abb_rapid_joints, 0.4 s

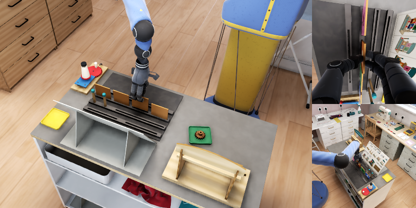R joints 105 51 -123 105 -63 -2 139, 773 -375 970, 13 1 -99, 99 4 13, 2, tips 0 -13 176, 15 11 178, -15 12 178. Torso joints 802. Base. Camera 1704 129 2095, -61 -27 -74, -44 90 3
MoveAbsJ [105.4,51.1,-122.8,104.6,-62.6,-1.7,139.5], vmax, fine, tool0;
g_MoveTo 2.0;
Set_thumb [0.0,-12.8,176.2];
Set_index [15.2,11.3,178.1];
Set_middle [-15.2,12.1,177.6];
Set_torso [802.2];
Set_base [0.0,0.0,0.0];

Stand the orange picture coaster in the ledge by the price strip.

MoveAbsJ [109.7,49.3,-121.9,102.9,-66.1,2.9,139.8], vmax, fine, tool0;
g_MoveTo 0.0;
Set_thumb [0.0,-9.7,174.6];
Set_index [15.2,9.4,177.4];
Set_middle [-15.2,10.7,177.0];
Set_torso [800.9];
